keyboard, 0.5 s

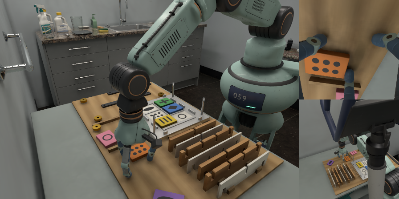R -48 421 422, 0 100 0, -97 0 -26, 76, tips 0 -46 146, 40 23 147, -40 24 147. Base. Camera 446, 0 46 89, 100 1 0

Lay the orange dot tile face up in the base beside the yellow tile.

> d5 r11 x1
